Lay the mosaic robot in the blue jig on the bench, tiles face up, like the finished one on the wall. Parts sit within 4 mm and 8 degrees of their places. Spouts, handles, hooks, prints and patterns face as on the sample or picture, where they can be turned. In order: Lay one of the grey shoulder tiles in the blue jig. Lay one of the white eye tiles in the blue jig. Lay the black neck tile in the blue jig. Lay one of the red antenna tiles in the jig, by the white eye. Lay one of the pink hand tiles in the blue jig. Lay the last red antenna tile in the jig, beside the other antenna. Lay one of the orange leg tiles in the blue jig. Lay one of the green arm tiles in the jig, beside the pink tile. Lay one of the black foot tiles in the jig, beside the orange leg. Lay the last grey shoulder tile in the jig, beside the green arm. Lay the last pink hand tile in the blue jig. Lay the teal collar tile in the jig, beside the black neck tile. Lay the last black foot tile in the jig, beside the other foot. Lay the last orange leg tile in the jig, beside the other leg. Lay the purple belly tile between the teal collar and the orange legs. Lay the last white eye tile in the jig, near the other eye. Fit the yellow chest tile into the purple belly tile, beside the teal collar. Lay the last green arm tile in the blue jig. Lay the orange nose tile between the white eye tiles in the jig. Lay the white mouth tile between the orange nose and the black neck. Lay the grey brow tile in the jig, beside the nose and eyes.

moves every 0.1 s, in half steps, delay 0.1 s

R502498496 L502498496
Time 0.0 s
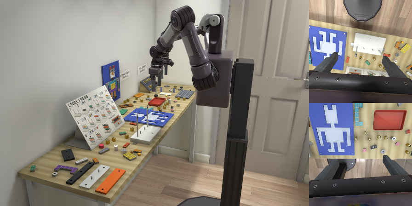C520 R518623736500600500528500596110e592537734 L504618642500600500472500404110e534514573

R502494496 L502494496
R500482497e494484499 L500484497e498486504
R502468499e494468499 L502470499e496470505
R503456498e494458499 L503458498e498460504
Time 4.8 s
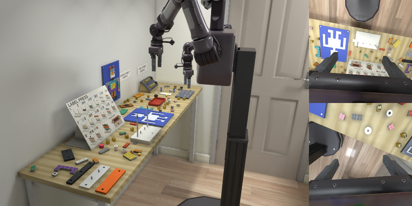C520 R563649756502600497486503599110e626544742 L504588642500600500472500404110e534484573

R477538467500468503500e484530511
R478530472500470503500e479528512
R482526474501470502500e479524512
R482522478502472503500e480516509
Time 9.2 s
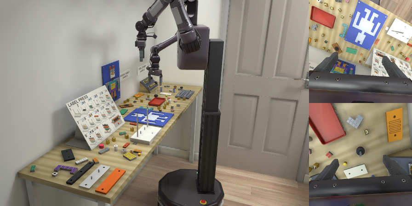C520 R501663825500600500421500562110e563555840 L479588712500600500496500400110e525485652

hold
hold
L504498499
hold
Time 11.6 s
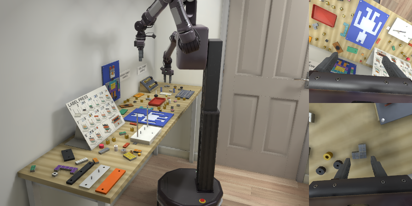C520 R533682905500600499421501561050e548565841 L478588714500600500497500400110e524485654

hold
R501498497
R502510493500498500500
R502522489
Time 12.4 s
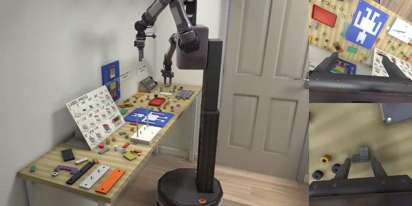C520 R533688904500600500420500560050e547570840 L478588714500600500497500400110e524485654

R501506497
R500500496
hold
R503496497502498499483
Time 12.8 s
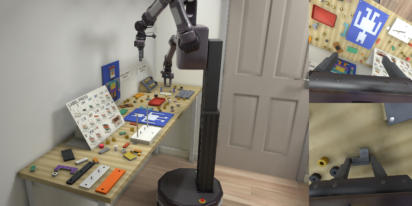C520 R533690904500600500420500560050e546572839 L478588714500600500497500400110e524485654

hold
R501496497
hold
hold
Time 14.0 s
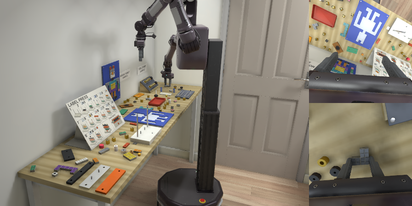C520 R533690904500600500419500559041e546571840 L478588714500600500497500400110e524485654

hold
hold
R502466499 L500502489500488500500e485506493
R500436494 L497508480500476500500e471512479
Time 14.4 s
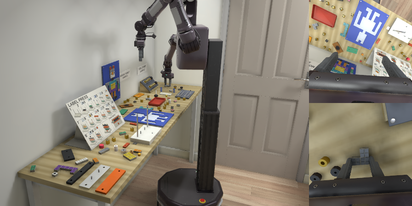C520 R533687903500600500419500559041e547568840 L478589713500600500501500400110e523485653

R494428466501494502500 L496510474500468500500e461518470
R487438432500486500500 L496512472500464500500e463520471
R483450410497480499500 L495512470501462502500e465524470
R481462400498476501500e564466495 L496512472501462502500e470522473
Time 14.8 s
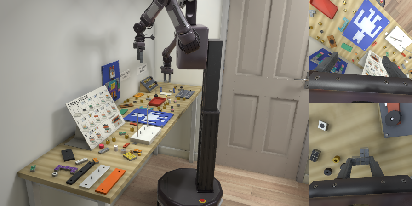C520 R530674891500600500414500551041e563555842 L476591707500600500527500404110e516490645

R479472399500476500500e551470494 L496512472500462500500
R478476397500476500500 L494514472500464500500
R474480397498474501500 L494512472500464500500e483516483
R476486396500474500500 L494512472500462500500e474524476
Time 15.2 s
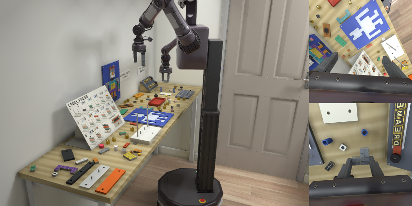C520 R526669872500600501407500536041e572550841 L475594702500600500550500414110e513492641

R477488393500476500500 L494512472500462500500e476524475
R477488393498476501500 L496514472500464500500
R477488395498476501500 L496512472500464500500
R477490395500474500500 L496512472500462500500
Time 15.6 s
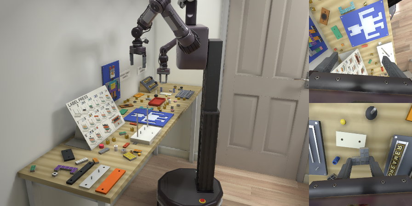C520 R520667849500600501402500518041e576548840 L473597697501600500573500432110e509497635

R477494395500474500500 L496512474500462500500
R477498395500476500500 L496512472498462501500
R477500395500476500500 L493512471499464503500
R477502395498474501500 L494512472501464502500
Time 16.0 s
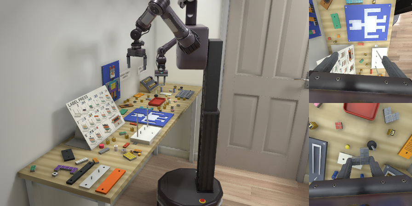C520 R514666823500600501400500496041e569550841 L471600690500600500591500459110e507500629

R477504395498474501500 L496512472500462500500
R477504395500476500500 L496512472500462500500
R477504395500476500500 L494512472500464500500
R477504393500474500500 L494514472500464500500
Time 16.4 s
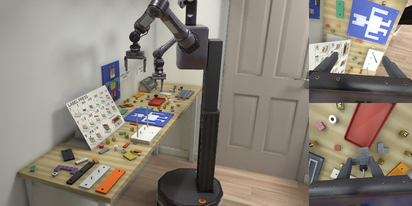C520 R509667803500600500402500479041e559555842 L470603685500600500599500483110e507503625

R477504395500474500500e396542486 L496514472500462500500e488528475
R477504395500474500500 L496512472500462500500
R476502396500476500500 L494512472500462500500
R479504394500476500500 L494512472501462502500
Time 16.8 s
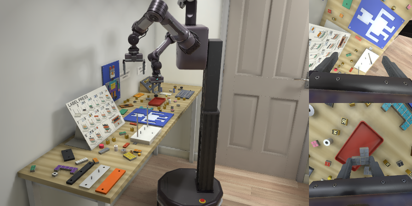C520 R503668779500600500408500460041e537564839 L468606679500600500599500512110e505507620

R479504394500474500500 L496512474501464502500
R477504395500474500500e395536426 L496512472500464500500e491532476
R477504395500476500500e402530417 L496512472500462500500e491534476
R477504393500476500500e413528411 L496512472500462500500
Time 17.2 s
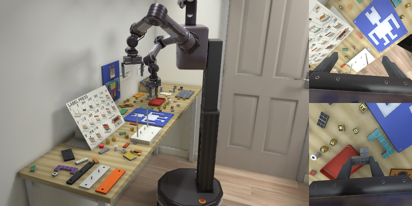C520 R498670757500600500418500443041e514573826 L466609674500600500591500540110e505512615

R477504393498474501500e418514403 L496512474500464500500
R477504395498474501500e424500396 L496512474500464500500
R478502397501474502500e436500394 L496512474500462500500
R480502403500476500500e446490396 L495512476500466500500
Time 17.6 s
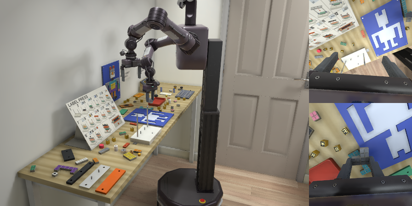C520 R492671733500600500430500428041e495577805 L465612668500600500576500565110e505516610

R490502440498486501500e467482435 L499506485500480500500
Re490492480 L501500497
hold
L504496509498500501500
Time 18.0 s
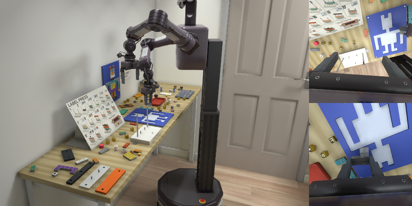C520 R490672722499600500437500422041e488575791 L464614664500600501567499574110e506518608

R501498504500500500500
L502500499
hold
hold
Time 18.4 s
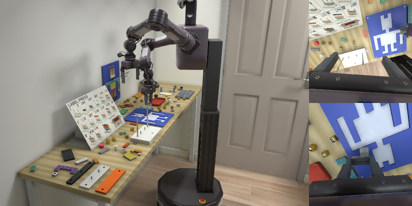C520 R490671723500600500437500422041e488575791 L464613665500600500567500574110e506518609

R503500503 L504498500
R502502506 L507496502
hold
hold
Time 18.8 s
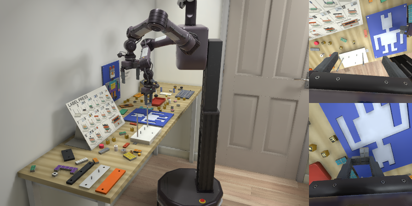C520 R490672723499600500437500422041e488575791 L464613665500600500567500574110e506518608

hold
hold
R492500456500490500500 L498506490500484500500
R482504413500478500500 L497510480501468502500
R479508399500476500500 L496512472501462502500
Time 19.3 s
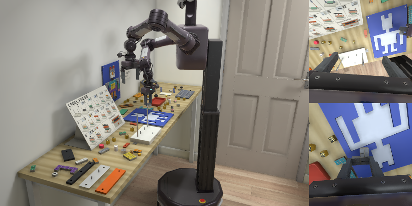C520 R488672717500600500441500419041e486576781 L464614664500600500560500580110e507520607

R481510405500478500500 L495514470500462500500
R483512416500480500500 L495512474500462500500
R484518429499482503500 L494512479500462500500
R488524445499484503500 L495510481498464501500
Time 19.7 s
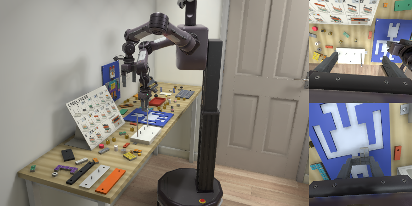C520 R484675698500600501454501411041e485578766 L462617657500600500538500593110e508523604

R492526456498488501500 L496510478498464501500
R495530470498492501500 L495512476500462500500e503508492
R497532486 L495512476500462500500
R501528497 L495512476500462500500
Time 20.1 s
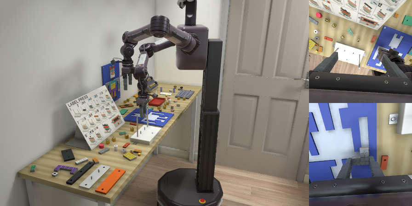C520 R481681688500600500463500407041e487580754 L461620652500600500510500600110e509525601

R503520501 L496512478500462500500
R501510502 L496510478498464501500
R503502503 L495512476498464501500
L495512476500462500500
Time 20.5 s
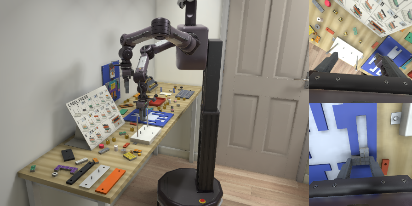C520 R481686687499600500463500407041e488583752 L459623646500600500481500598110e510528599

L495512476500462500500
L495512476500464500500
L495512476500464500500
L495510476498462501500e499506498
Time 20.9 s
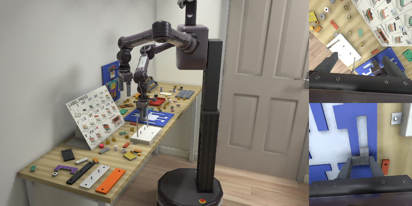C520 R481686687499600500463500407041e488583752 L457626640500600500451500587110e512532596

L493510477498462501500e499504498
L494510479500464500500e500508496
L496512478500464500500e500510496
L495512476498462501500
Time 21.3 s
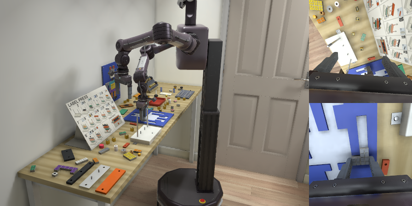C520 R481686687499600500463500407041e489583752 L455629635501600500430500572110e512533595

L495512476498462501500
L495510476501464502500
L495510476501464502500
L495510476500462500500
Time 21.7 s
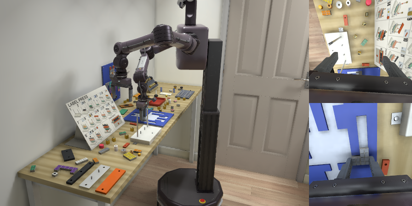C520 R481686687499600500463500407041e489583752 L454632628500600500411500545110e514537593

L496512478500462500500
L495512476500464500500
L495510476500464500500
L497508482498468501500
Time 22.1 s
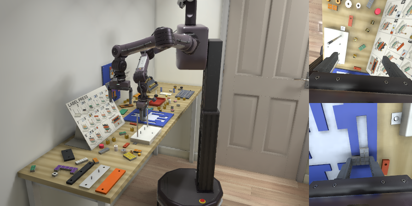C520 R481686687499600500463500407041e488583752 L452635623500600500402500521110e514539592

L497506486498476501500e493498505
L500502494500488500500
hold
hold
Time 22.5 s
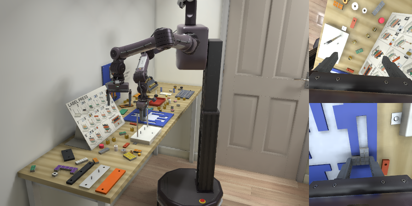C520 R481686687499600500463500407041e488583753 L451637620500600500400500503110e514539592

hold
hold
R503498503 L502498506
L502496506
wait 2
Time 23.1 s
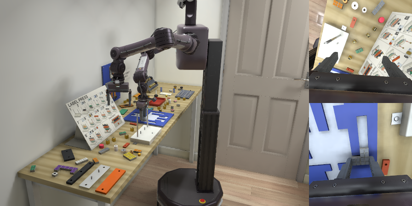C520 R481686687499600500463500407041e488583753 L451637620500600500400500503110e514539592

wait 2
R503500501
R503504501
R503508501
R501508502
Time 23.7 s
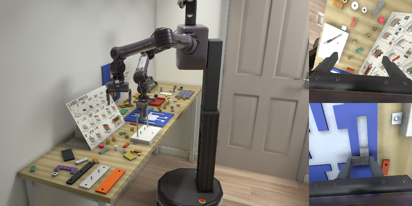C520 R481686687499600500463500407041e489583752 L451637620500600500400500503110e514539592

R501504502500500500500
hold
hold
R501498504500500500510
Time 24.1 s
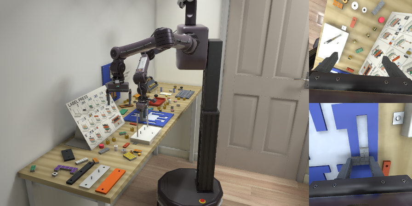C520 R481688687500600500463500407041e489584752 L451637620500600500400500503110e514539592

R501498504500500500506
hold
hold
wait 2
R503496501
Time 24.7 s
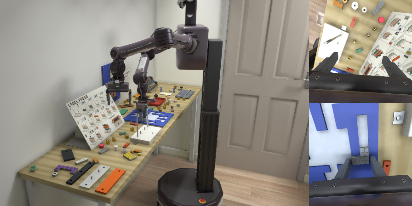C520 R481688687500600500463500407047e489584752 L451637620500600500400500503110e514539592

R503476501
R505454507
R513448536500504500500e481470541 L503498503
R524452568500508500478
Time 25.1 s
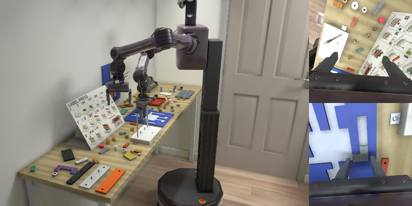C520 R481683687500600500463500407047e488581754 L451637620500600500400500503110e514539592

R530466589500510500500
R533480599500510500500
R534490601500512500500
R534496601499512498500
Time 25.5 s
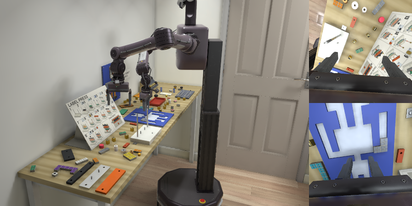C520 R487675705499600500457500410032e485577773 L451637620500600500400500503110e514539592

R534498601501512497500
R534500601502512499500e525486589
R534500601500510500500e532480590
R534500602500510500500
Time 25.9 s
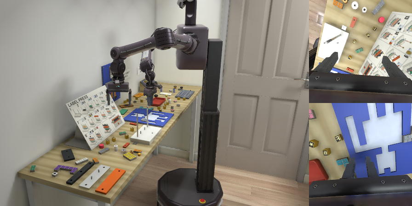C520 R494675727500600500449500414025e490575794 L451637620500600500400500503110e514539592

R534498602500512500500
R534498601500512500500
R534500601500512500500
R534500601500512500500
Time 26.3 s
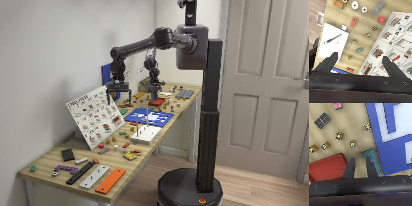C520 R501674749500600500441500419025e502571816 L451637620500600500400500503110e514539592

R534500601500512500500
R534500601502512499500e599468569
R534500601500512500500e614470557
R533500599500512500500e625478547
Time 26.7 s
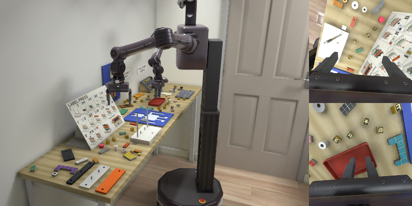C520 R508674772500600500434500425025e523565834 L451637621500600500400500503110e514539592

R534500602500512500500
R534498602500512500500
R534498601500512500500
R534500601502510499500
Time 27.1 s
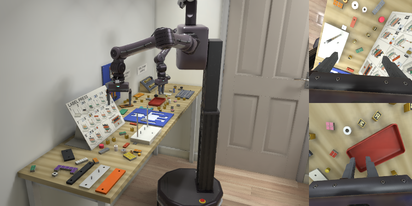C520 R516674794500600500427500431025e552559842 L451636621500600500400500503110e514539592

R533500599502510499500
R531498599500512500500
R534498601500512500500e566486488
R534500601500512500500
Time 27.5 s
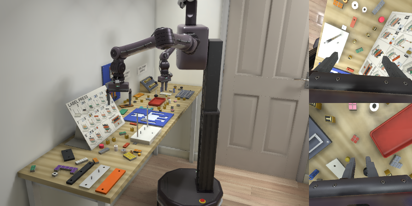C520 R523674819500600500421500439025e575552840 L451636621500600500400500503110e514539592

R533500599500512500500
R535498598500512500500
R533498599503512501500e519496493
R533502599502512499500e509500496
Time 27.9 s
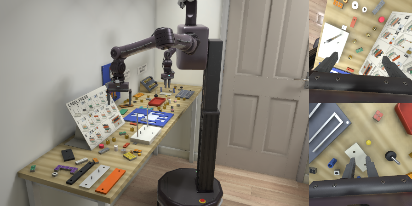C520 R530674838500600499416500445025e581550838 L451636621500600500400500503110e514539592

R532506595500512500500e496504501
R530514589500510500500e489506506
R524528570500508500500
R515538546501506502500
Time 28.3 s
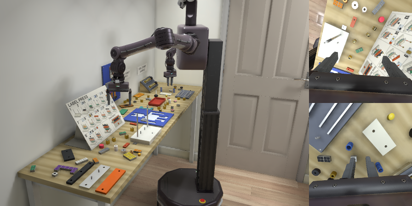C520 R537676860500600499412500453025e581550838 L451636621500600500400500503110e514539592

R508526522
R502506506502500499500
hold
R503496497
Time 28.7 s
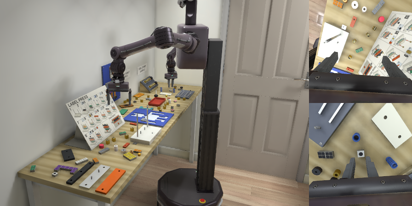C520 R538682867500600499411500455025e576552840 L451636621500600500400500503110e513539593

hold
hold
R500500496
hold
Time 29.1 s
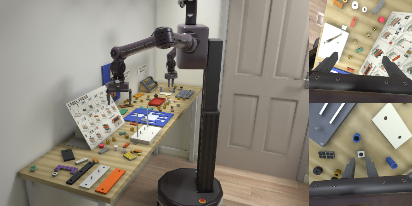C520 R539681866500600500411500455025e576552840 L451636621500600500400500503110e513539592

hold
hold
R503498497500500500503
hold
R501506497
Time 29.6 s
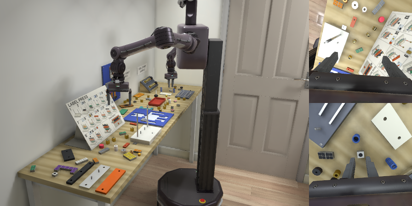C520 R539682866500600500411500455025e576552840 L451636621500600500400500503110e513539593

R501518497
R503526497501502502500e469502508 Le497500503
R503526497e463502505
R502522495500500500500
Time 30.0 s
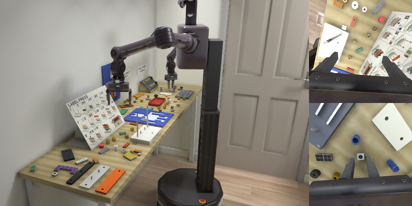C520 R539685866500600500410500455028e572553841 L451636621500600500400500503110e513539593

R499516498
R502510499
R504504499
hold
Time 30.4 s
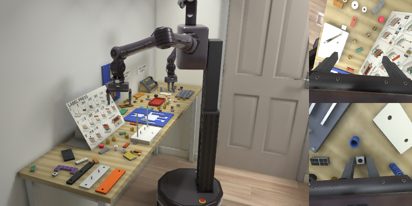C520 R539690865500600500410500456028e567554842 L451636621500600500400500503110e514539593

hold
R501498497500500500483
hold
hold
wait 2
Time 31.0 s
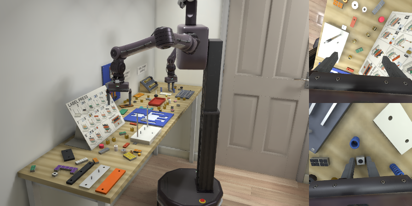C520 R539690865500600500410500456027e567554842 L451636621500600500400500503110e514539593

hold
hold
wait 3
R502468499e519480495
R500434496e543464490
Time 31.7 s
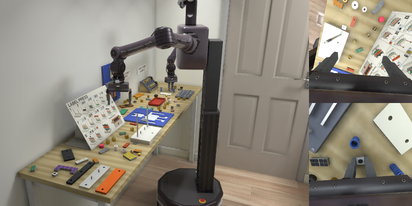C520 R539689865500600500410500455020e567554842 L451636621500600500400500503110e514539593

R497418482500502500500
R488416464500506500500
R476438436500510500500
R467468412500514500500
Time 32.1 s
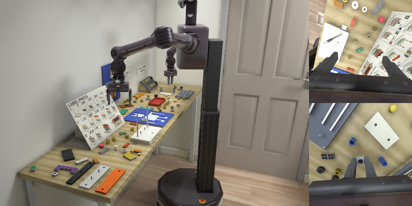C520 R536672860500600500409500458020e579546838 L451636621500600500400500503110e514539593

R458488400500516500500
R457498399500516500500e489518506
R460502400499516498500
R460502400498516501500
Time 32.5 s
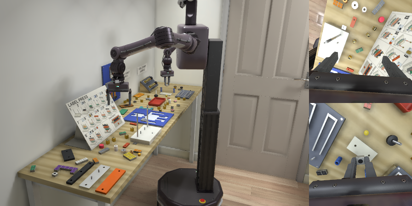C520 R527670838500600501405500469020e580546838 L451636621500600500400500503110e513538593

R461502397498516501500
R461502397500516500500
R460502400500516500500
R460502400500516500500
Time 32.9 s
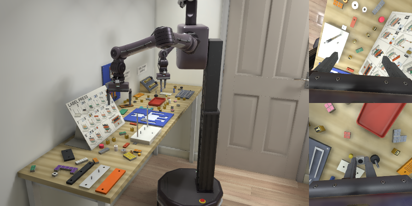C520 R518671816500600500402500481020e570551841 L451636621500600500400500503110e513538593

R460502400500516500500
R460502400498516501500
R462502399498516501500
R462500399500516500500
